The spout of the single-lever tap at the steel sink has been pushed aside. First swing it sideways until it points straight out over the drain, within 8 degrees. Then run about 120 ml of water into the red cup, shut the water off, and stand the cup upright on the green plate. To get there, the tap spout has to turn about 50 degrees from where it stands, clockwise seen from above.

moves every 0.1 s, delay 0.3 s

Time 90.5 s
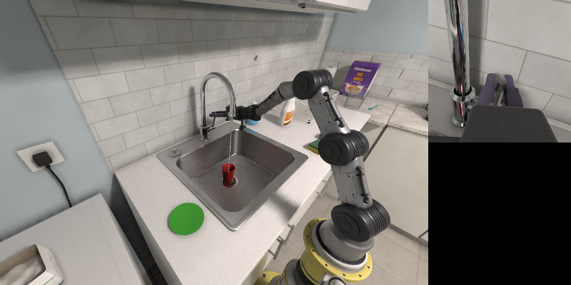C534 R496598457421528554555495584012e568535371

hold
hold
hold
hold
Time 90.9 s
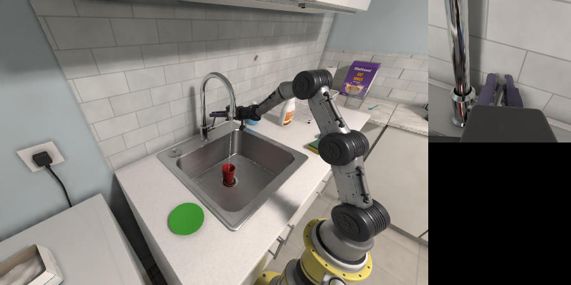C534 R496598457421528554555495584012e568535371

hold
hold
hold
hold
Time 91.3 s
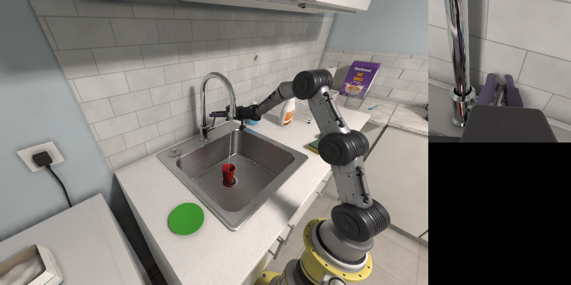C534 R496598457421528554555495584012e568535371

hold
hold
hold
hold
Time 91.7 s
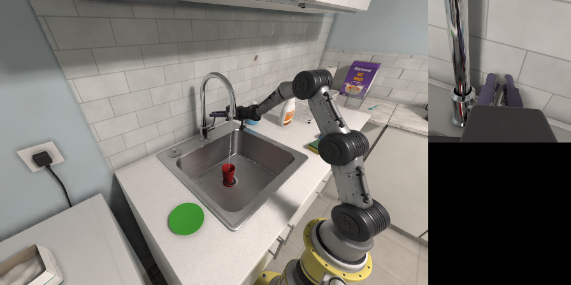C534 R496598457421528554555495584012e568535371

hold
hold
hold
hold
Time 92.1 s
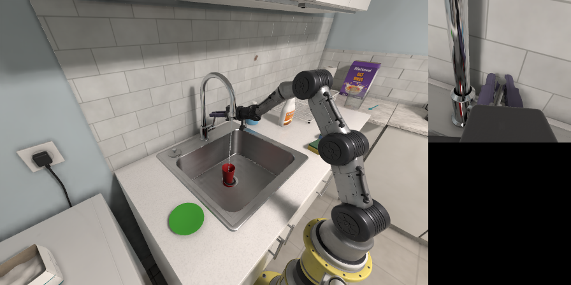C534 R496598457421528554555495584012e568535371

hold
hold
hold
hold
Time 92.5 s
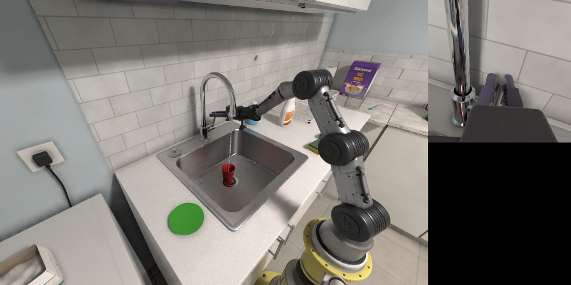C534 R496598457421528554555495584012e568535371

hold
hold
hold
hold
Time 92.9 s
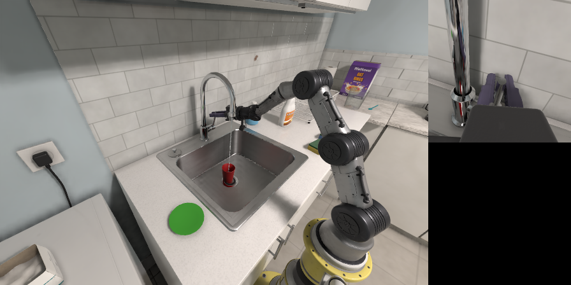C534 R496598457421528554555495584012e568535371

hold
hold
hold
hold
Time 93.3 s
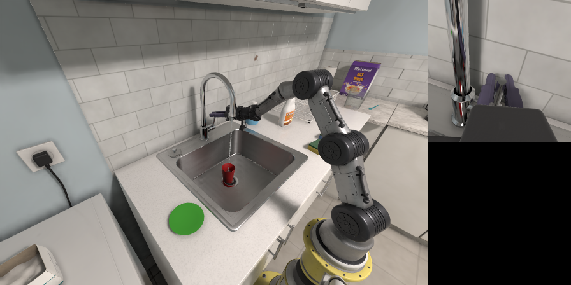C534 R496598457421528554555495584012e568535371

hold
hold
hold
hold
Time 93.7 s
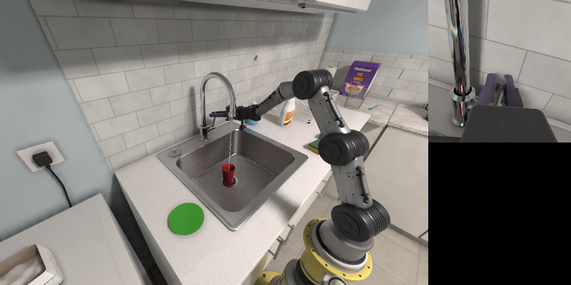C534 R496598457421528554555495584012e568535371

hold
hold
hold
hold
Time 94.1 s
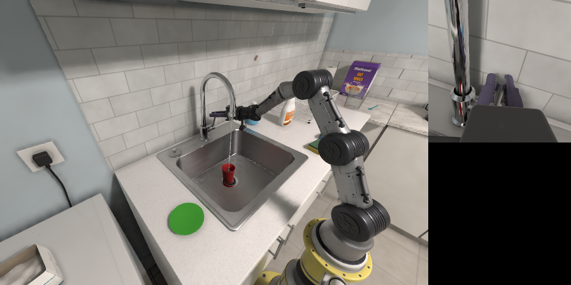C534 R496598457421528554555495584012e568535371

hold
hold
hold
hold
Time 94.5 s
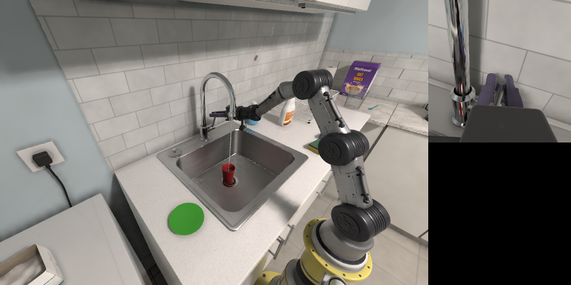C534 R496598457421528554555495584012e568535371

hold
R499500499
R496501501497500494500
R493502504492499490500
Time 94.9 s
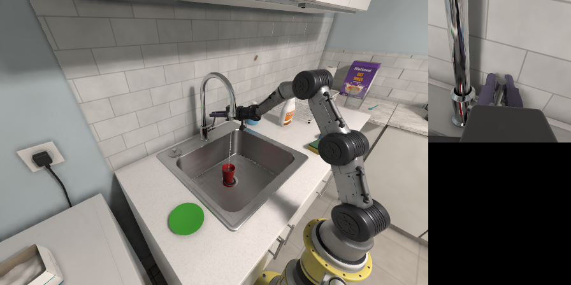C534 R496598457421528554555495584012e568535371

R492502505491499489500
R492502506491500489500
R491503506491500489500
R492503506492500490500
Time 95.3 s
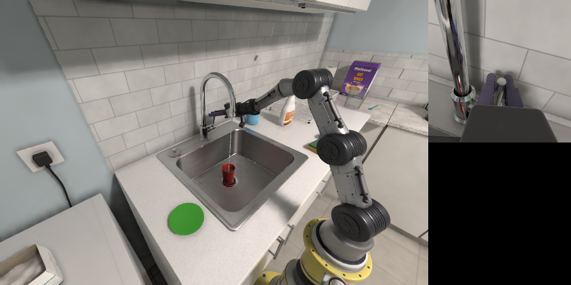C534 R495599458423540550554498584012e567534370

R494502505496500494500
hold
hold
hold
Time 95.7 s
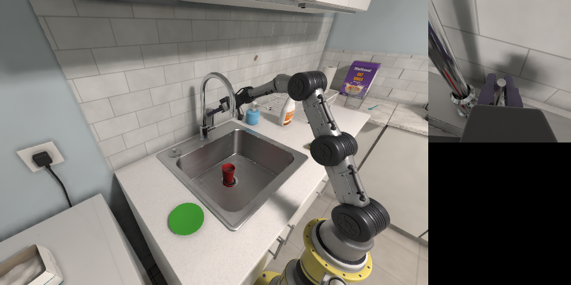C534 R493600460430557542554503584011e565536372

R496499502504500501518
R499498500506500503523
R509494494505500502500
R520488488503501501512
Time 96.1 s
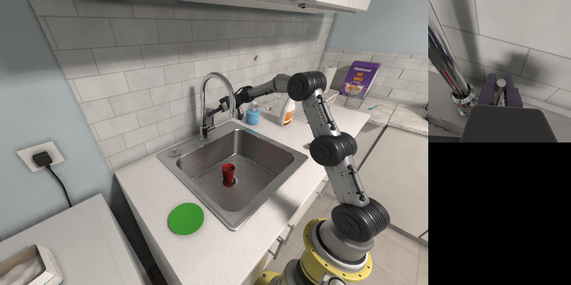C535 R492598459429557542553503585012e564535372

R528487480501501500500
R533493475499502499512
R533506472498503498500
R530520470497504497511
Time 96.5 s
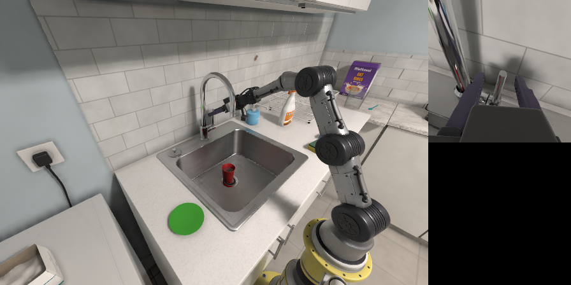C534 R498596457428552546554500584043e568532368

R528527469496505496500
R526529469496506496508
R523532469496506495500
R519534468496506495504
